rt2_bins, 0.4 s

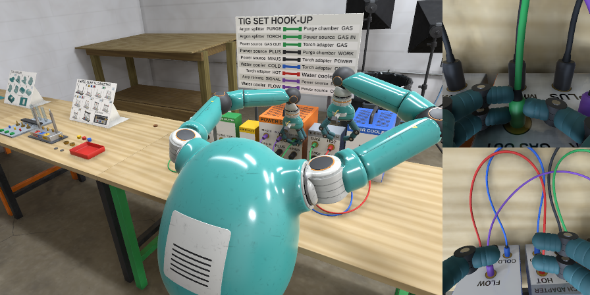R 445 -181 249, 12 1 -99, -1 100 1, 30, tips 0 -24 129, 12 23 131, -12 23 130. L 600 45 117, 12 0 -99, 5 100 0, 7, tips 0 14 128, 12 -9 130, -12 -11 130. Base. Camera -643 -403 762, 74 50 -44, 53 -84 -7

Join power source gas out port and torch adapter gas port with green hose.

0 128 128 128 128 128 128 195 128 128 128 128 128 128 128 128 128 122 128 128 128 128 128 255 128 129 128 128 127 129 128 128 128 128 128 128
